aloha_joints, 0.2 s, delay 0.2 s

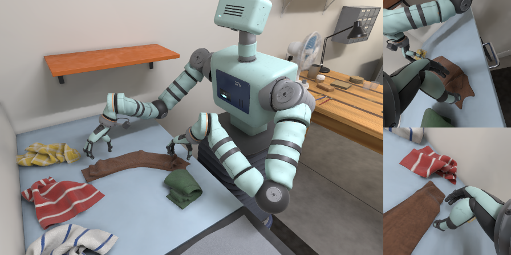R joints 49 18 -12 93 50 -113 62, 609 -159 852, -4 0 -100, 100 1 -4, 54, tips 12 7 104, 18 73 105, 3 75 105. L joints 50 38 -52 135 68 -95 60, 358 8 849, 1 -3 -100, -55 83 -3, 53, tips 12 -6 104, 18 -72 105, 3 -73 105. Torso joints 191. Base. Camera 727 594 1414, -49 -69 -53, -83 56 3
[0.873, 0.656, -0.902, 2.353, 1.193, -1.664, 1.046, 0.66, 0.012, -0.006, 0.104, 0.018, -0.072, 0.105, 0.003, -0.073, 0.105, 0.861, 0.320, -0.210, 1.628, 0.880, -1.967, 1.085, 0.67, 0.012, 0.007, 0.104, 0.018, 0.073, 0.105, 0.003, 0.075, 0.105, 0.191, 0.000, 0.000, 0.000]

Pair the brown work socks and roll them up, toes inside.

[0.889, 0.665, -0.894, 2.367, 1.220, -1.679, 1.065, 0.67, 0.012, -0.006, 0.104, 0.018, -0.072, 0.105, 0.003, -0.072, 0.105, 0.806, 0.373, -0.126, 1.733, 0.978, -2.061, 1.073, 0.66, 0.012, 0.006, 0.104, 0.018, 0.072, 0.105, 0.003, 0.072, 0.105, 0.191, 0.000, 0.000, 0.000]
